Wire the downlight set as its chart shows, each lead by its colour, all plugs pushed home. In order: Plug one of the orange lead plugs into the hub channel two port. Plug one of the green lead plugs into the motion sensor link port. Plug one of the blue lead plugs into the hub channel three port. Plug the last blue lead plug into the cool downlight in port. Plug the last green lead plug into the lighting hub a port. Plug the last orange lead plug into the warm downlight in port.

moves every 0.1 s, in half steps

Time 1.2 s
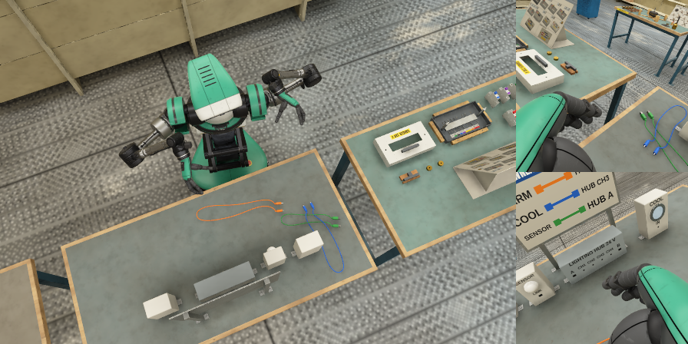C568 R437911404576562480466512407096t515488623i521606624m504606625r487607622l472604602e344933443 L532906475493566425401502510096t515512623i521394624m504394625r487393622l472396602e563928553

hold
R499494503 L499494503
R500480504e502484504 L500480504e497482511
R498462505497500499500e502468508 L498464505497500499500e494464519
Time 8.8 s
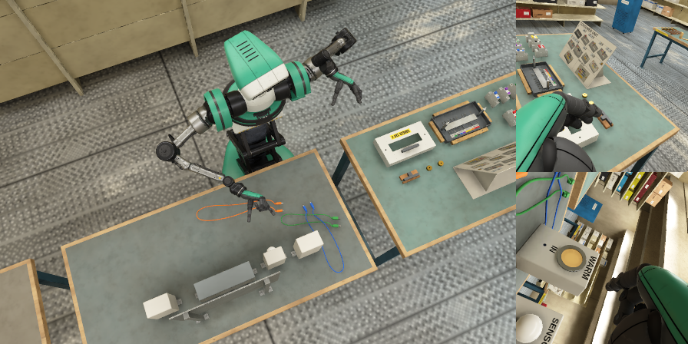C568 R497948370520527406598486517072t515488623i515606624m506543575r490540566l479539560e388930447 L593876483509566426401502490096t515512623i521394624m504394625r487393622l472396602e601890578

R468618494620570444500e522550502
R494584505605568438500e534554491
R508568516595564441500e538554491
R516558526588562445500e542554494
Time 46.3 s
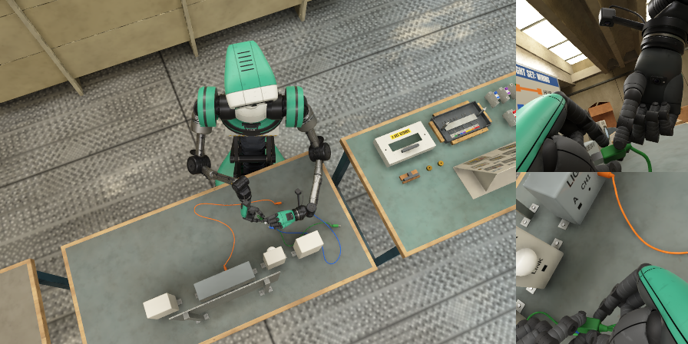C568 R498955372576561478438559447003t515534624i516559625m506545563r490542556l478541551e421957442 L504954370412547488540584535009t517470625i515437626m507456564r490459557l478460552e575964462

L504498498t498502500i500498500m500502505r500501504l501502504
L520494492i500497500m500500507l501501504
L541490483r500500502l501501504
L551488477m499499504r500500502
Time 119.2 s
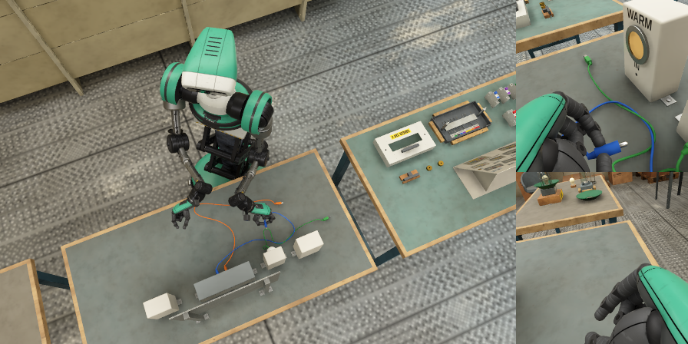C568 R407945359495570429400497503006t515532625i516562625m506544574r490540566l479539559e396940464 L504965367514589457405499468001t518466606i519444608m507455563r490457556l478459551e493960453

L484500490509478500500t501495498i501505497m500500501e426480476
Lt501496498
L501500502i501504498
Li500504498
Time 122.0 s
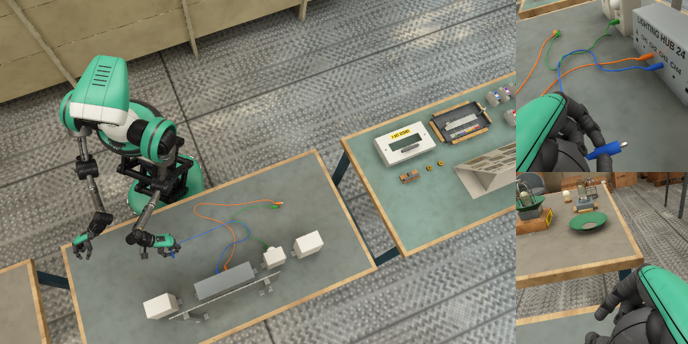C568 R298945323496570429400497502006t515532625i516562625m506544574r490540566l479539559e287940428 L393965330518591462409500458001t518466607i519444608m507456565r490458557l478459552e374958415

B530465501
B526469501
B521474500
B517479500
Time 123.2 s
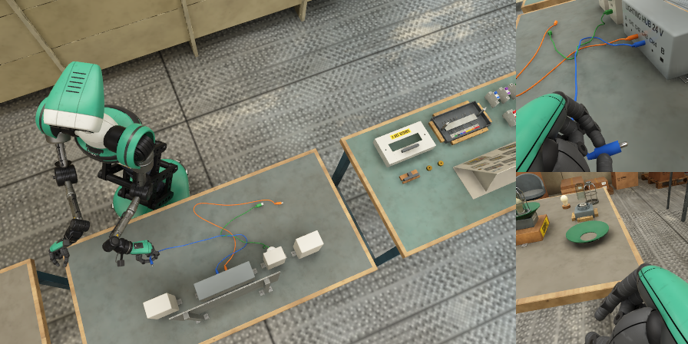C568 R276945316496570429400497502006t515532625i516562625m506544574r490540566l479539559e265940420 L371965324518591462409500458001t518466607i519444608m507456565r490458557l478459552e352958408

L508496477495512496500e523504497
L517496455489522492500e541504492
L515514433490520494500t500496498e537496476
L505536423t500495498i501505497m500499499e514484459
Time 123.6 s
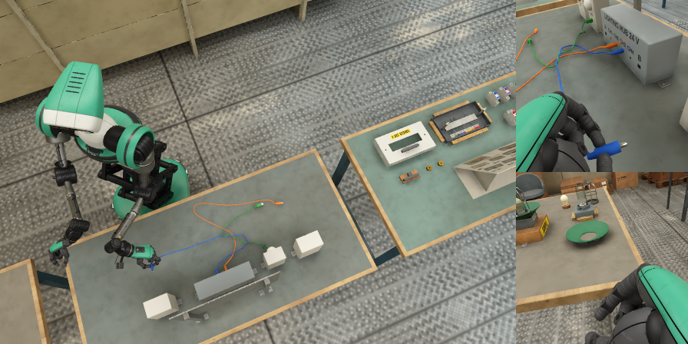C568 R276945316496570429400497502006t515532625i516562625m506544574r490540566l479539559e265940420 L374965315517588456406502467001t518466606i519444608m507456565r490458557l478459552e358958405

L502554431505492504500t500494497i501506496r500499499l500500499
L503560449509480509500t500493497i501507496m500499498
L502542474505484506500
L501516493502492504500t501492496i502508496
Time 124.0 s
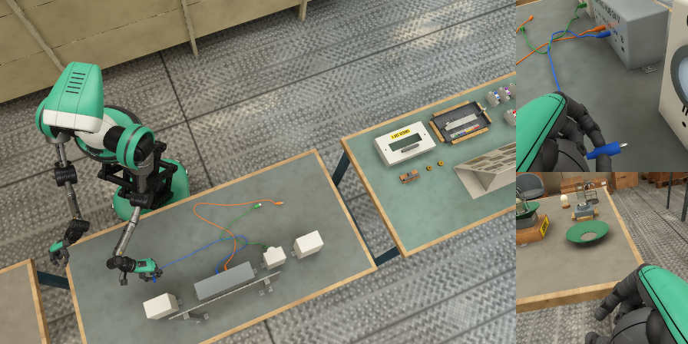C568 R276945316496570429400497502006t515532625i516562625m506544574r490540566l479539559e265940420 L374976304518590461409501460001t517466606i519444608m507455563r490457557l478459551e356952395

hold
Lt501494498i501506497r500500499
Lt501496499i500504498
Lm500501501r500500501
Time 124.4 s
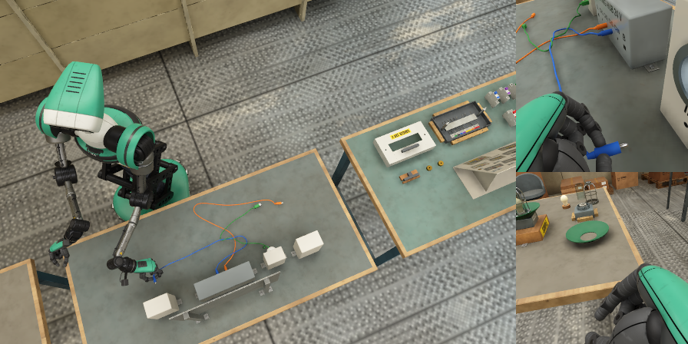C568 R276945316496570429400497502006t515532625i516562625m506544574r490540566l479539559e265940420 L374976305518590461409500459001t517466607i519444608m507455563r490457556l478459551e356952395

Lt501496498l501500501
L500500500
L503502496
L515510472500494500500
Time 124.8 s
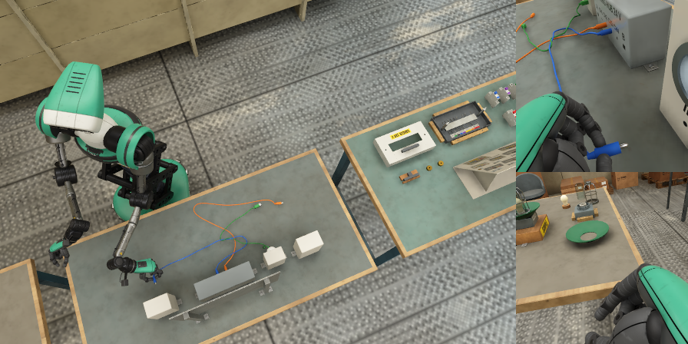C568 R276945316496570429400497502006t515532625i516562625m506544574r490540566l479539559e265940420 L374976304518590461409500459001t518466607i519444608m507456564r490457557l479459552e356952395

L529518451502490499500
L522514459503492501500m500500501r500501500
L510504484501496502500t501495497i501505497
Lt501494497i501506497m500499499r500500499
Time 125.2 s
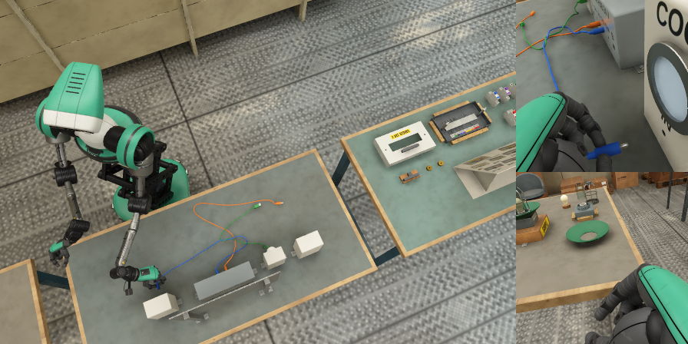C568 R276945316496570429400497502006t515532625i516562625m506544574r490540566l479539559e265940420 L378979297519591463411500454001t518466607i519444608m507456565r490458557l479459552e356947388

Lt500496498i500504498
Lm499500500r499500500
Lm500501501
L498502496
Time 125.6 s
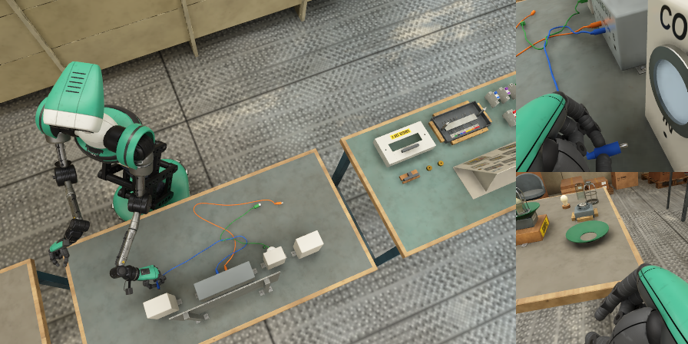C568 R276945316496570429400497502006t515532625i516562625m506544574r490540566l479539559e265940420 L378979297519591463411500454001t517466606i519444608m506456564r490458557l479459552e356947388

L498502496
hold
hold
L508498485
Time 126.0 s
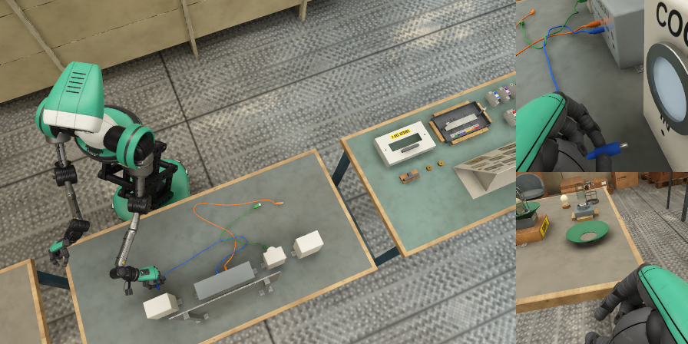C568 R276945316496570429400497502006t515532625i516562625m506544574r490540566l479539559e265940420 L378979297519591463411500454001t517466606i519444608m507456565r490458557l479459552e356946387

L515500469
L518500461
L517498464
L511496478t501495498i501505497
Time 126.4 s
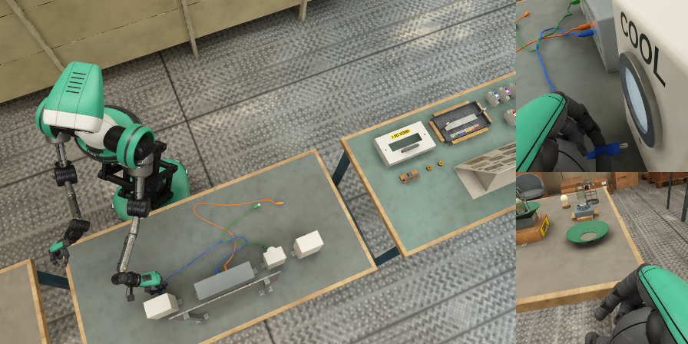C568 R276945316496570429400497502006t515532625i516562625m506544574r490540566l479539559e265940420 L381979290519591463411500454001t517466606i519444608m507456565r490458557l479459552e357941381

Lm500499499
Lt501496499i501504498
Lm500500501
Lt501496498
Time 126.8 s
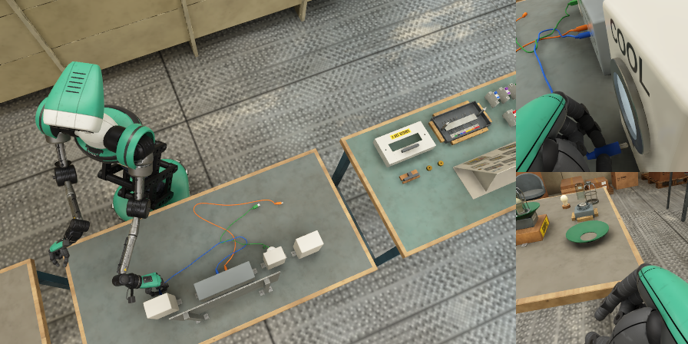C568 R276945316496570429400497502006t515532625i516562625m506544574r490540566l479539559e265940420 L381979289519591463411500454001t518466607i519444608m507455564r490458557l479459552e357940380

L499500498
L500502496499502498500
L502502495
L503500494
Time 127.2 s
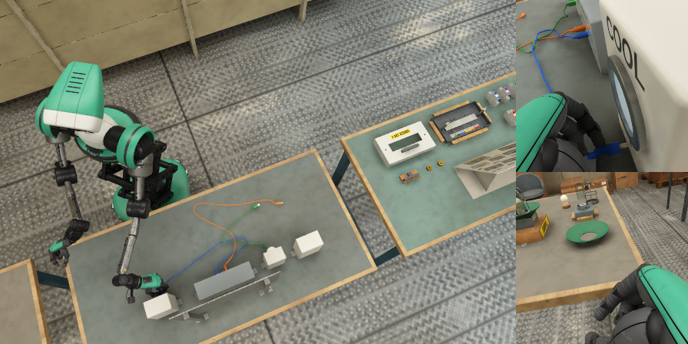C568 R276945316496570429400497502006t515532625i516562625m506544574r490540566l479539559e265940420 L382979288520591462411501455001t518466607i519444608m507456565r490458557l479459552e358940380

L503498492
L503500492
L503500494
L503498494
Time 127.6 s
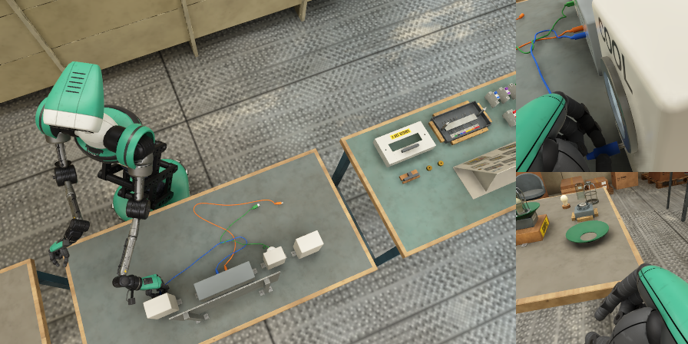C568 R276945316496570429400497502006t515532625i516562625m506544574r490540566l479539559e265940420 L382979287520591462411501455001t517466606i519444608m507456565r490458557l479459552e358938379

Lt502495498i501505497m500500499
Lt502494498i501506497r500499499l500500499
Lt502493497i501507496m500499498
Lt502490495i501510494m500500499
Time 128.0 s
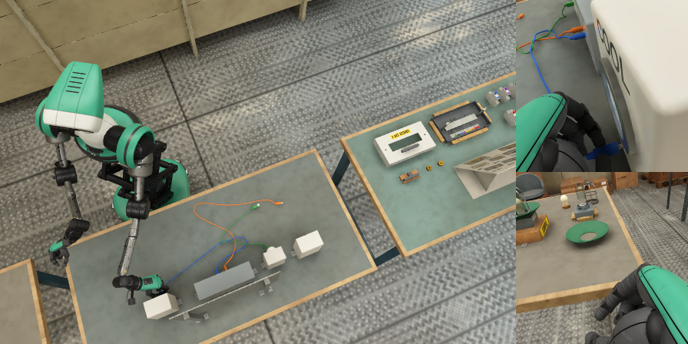C568 R276945316496570429400497502006t515532625i516562625m506544574r490540566l479539559e265940420 L382979287520591462411501455001t517466606i519444608m507455564r490457557l478459551e358938378

L503500496t503483491i503515490l500500501
L503500494t504479487i505519486
L506498490l500499500
L507498487t504479487i505520485
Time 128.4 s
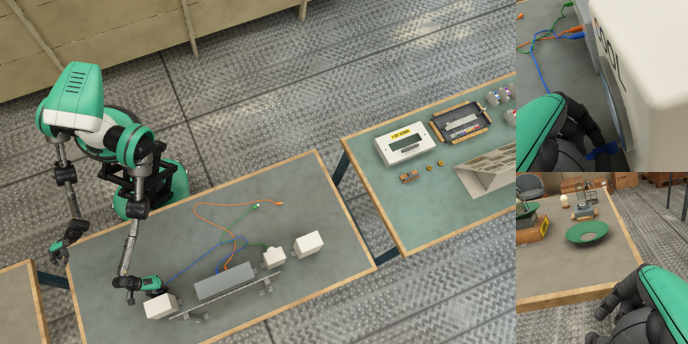C568 R276945316496570429400497502006t515532625i516562625m506544574r490540566l479539559e265940420 L382979286520591462411501455000t517465606i519444608m507456563r490457557l478459552e358937378

L510498485m500499499r500500499
L512496485
L513496482498500501500
L512496480
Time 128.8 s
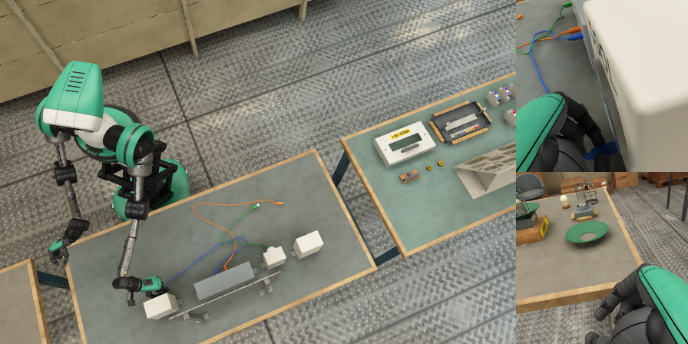C568 R276945317496570429400497502006t515532625i516562625m506544574r490540566l479539559e265940421 L382979285520590462411501455000t516465606i519444608m507455563r490457556l478458551e358935376

hold
L510498488
hold
hold
L503500494
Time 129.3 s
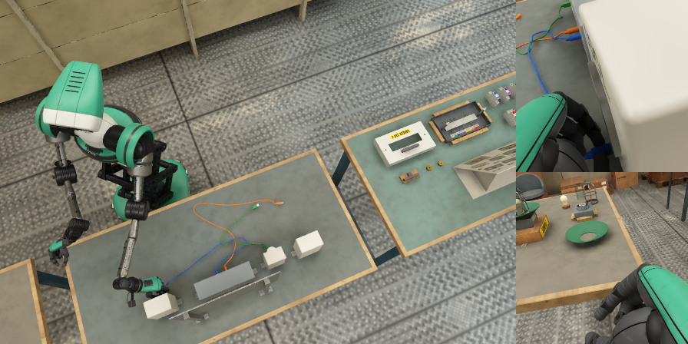C568 R276945317496570429400497502006t515532625i516562625m506544574r490540566l479539559e265940420 L382979285519591462411500455000t516465606i519444608m507455563r490457556l478458551e358935376

L499500498t503484491i503516490
Lt501494497i501506497
Lt500501500i500499500
L501500497t500502500
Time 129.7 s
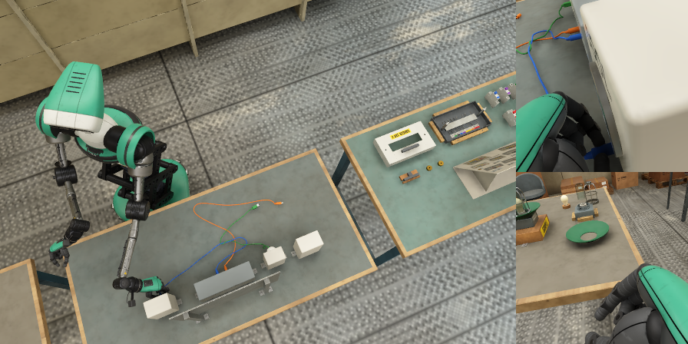C568 R276945316496570429400497502006t515532625i516562625m506544574r490540566l479539559e265940420 L382979285519590462411500455001t516465606i518443608m507455563r490457556l478458551e358936376

Lt500503500i500498500
Lt500503500i500498500
Lt500504500i499496500
Lt500501500
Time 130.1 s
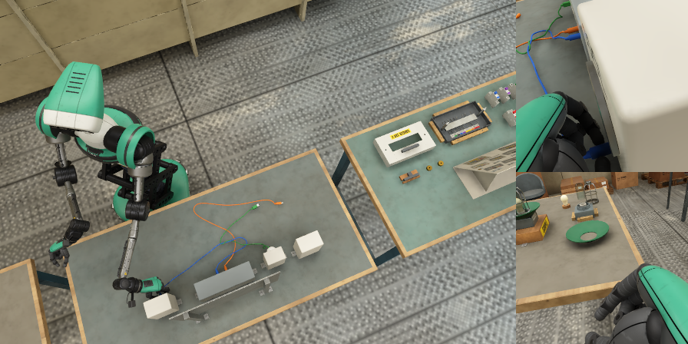C568 R276945316496570429400497502006t515532625i516562625m506544574r490540566l479539559e265940420 L382979284519590462411500455007t516469606i518440608m507455563r490457556l478458551e358935376

Li499497500m500501502r500501501l500501501
Lt501499501m500501505r500500503
L499496503m500500506r500501504l501501503
L497484508m500500506r500503504l501502506
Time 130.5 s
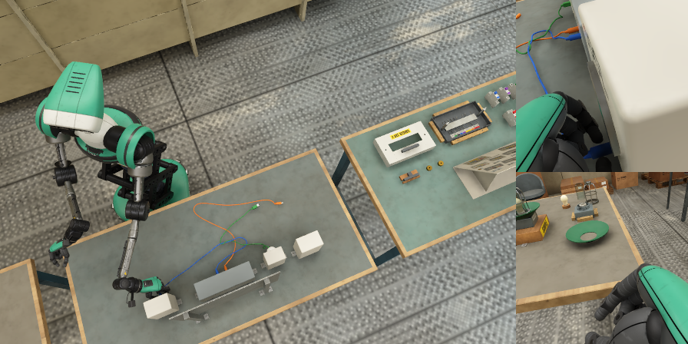C568 R276945316496570429400497502006t515532625i516562625m506544574r490540566l479539559e265940420 L382979284519590462411500455008t516469606i518437608m507456567r490458559l478459553e358935376

L491468518t501500500m500500506r500502505
L483462536m500501505r500500504l500500503
L475464556r500499503l501500502
L470466568r500500502
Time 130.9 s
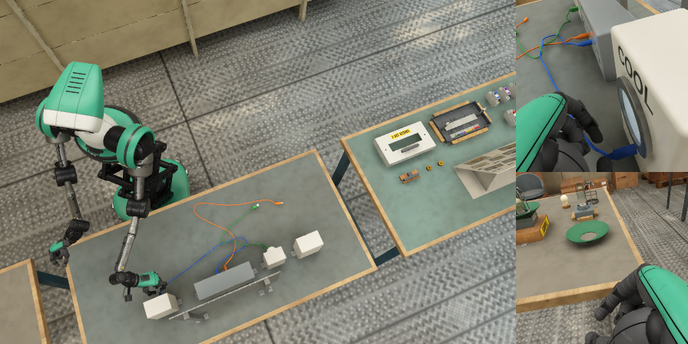C568 R276945316496570429400497502006t515532625i516562625m506544574r490540566l479539559e265940420 L379972291519590462411500455007t517469606i518437608m507456574r490459564l478460558e357942382

L471466569r500500502
L471466569i500500499
L473470564r500500501
L483482541
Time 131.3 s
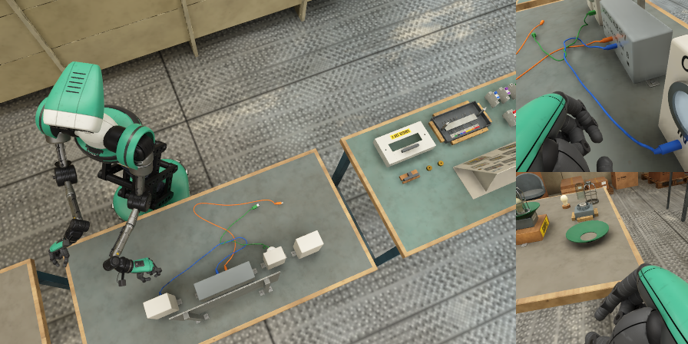C568 R276945316496570429400497502006t515532625i516562625m506544574r490540566l479539559e265940420 L374965305519590461411499455007t517469606i518437608m507456574r490459566l479461559e354950392

L492494515
hold
hold
L514520466494504497500
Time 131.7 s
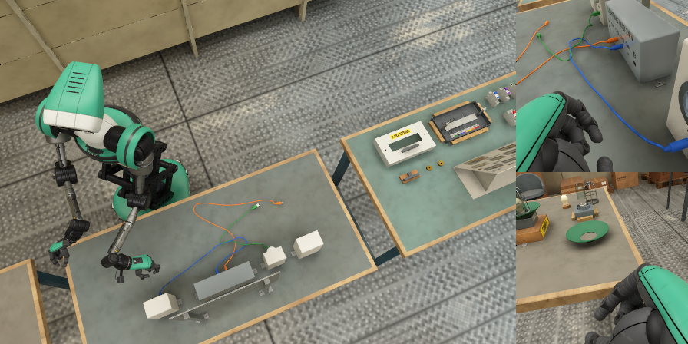C568 R276945316496570429400497502006t515532625i516562625m506544574r490540566l479539559e265940420 L373964307519591462411500455007t517469606i518437608m507456574r490459566l479461559e354950393

L528542433488508495500
L535556416486510494500
L532554420486510494500
L524540447
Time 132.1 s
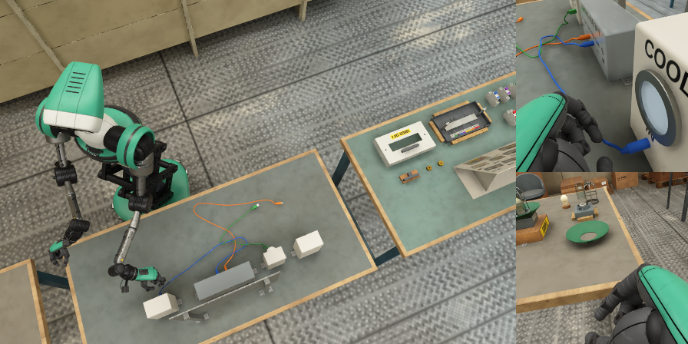C568 R276945316496570429400497502006t515532625i516562625m506544574r490540566l479539559e265940420 L379974292521586453408500460007t517469606i518437608m507456574r490459566l479461559e357947388

L512526476495504498500
L503518492
L503518496
L501510497
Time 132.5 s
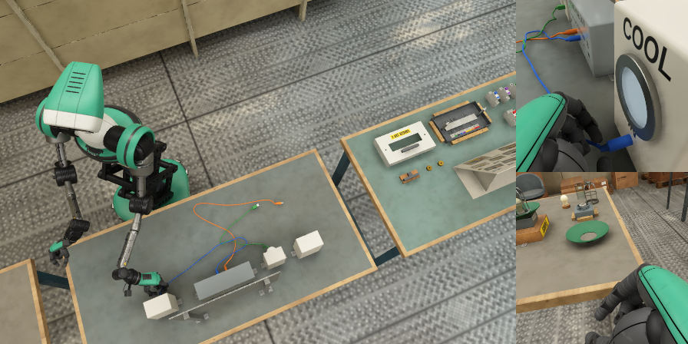C568 R276945316496570429400497502006t515532625i516562625m506544574r490540566l479539559e265940420 L380979288521585451408500462007t517469606i518437607m507456574r490459566l479461559e358946386

L501504497
Li500500501
hold
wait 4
L499498503
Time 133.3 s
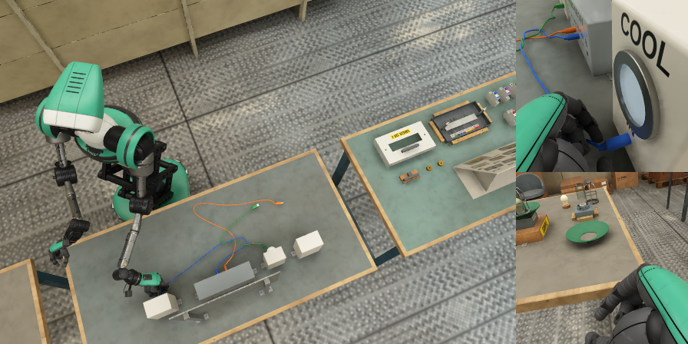C568 R276945316496570429400497502006t515532625i516562625m506544574r490540566l479539559e265940420 L381979288520585451408500462007t517469606i518436608m507456574r490459566l479461559e358946386

hold
hold
L500500500i500501499
L502500499
L506500499
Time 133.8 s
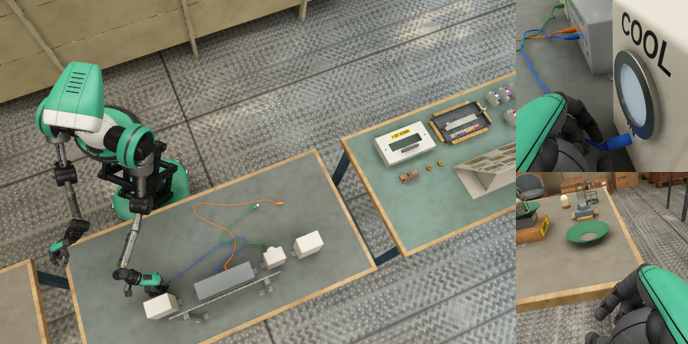C568 R276945316496570429400497502006t515532625i516562625m506544574r490540566l479539559e265940420 L381979288520585451408500462007t517469606i518437608m507456574r490459566l479461559e358946386

hold
hold
hold
Lt500495500i500505500
hold
